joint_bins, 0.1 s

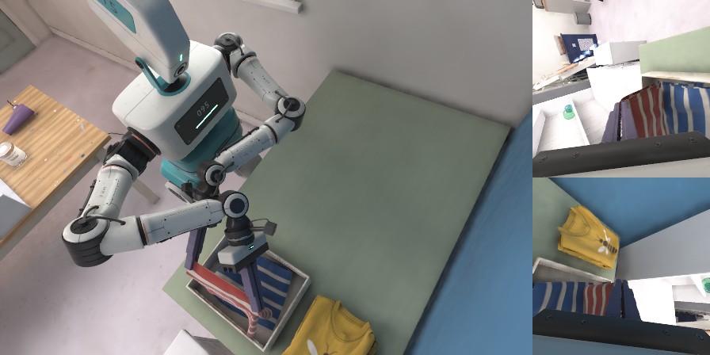R joints 122 40 -126 112 -119 90 58, 556 -338 202, 53 -57 -63, -1 -74 67, 3. L joints 77 -14 -82 91 51 -49 114, 337 -358 195, 16 -83 -54, 1 55 -84, 4. Torso joints 301. Base. Camera 770 -321 1004, -43 30 -85, 80 57 -20

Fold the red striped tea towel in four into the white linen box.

127 128 128 128 127 128 129 0 124 128 127 127 123 133 129 0 128 128 128 128
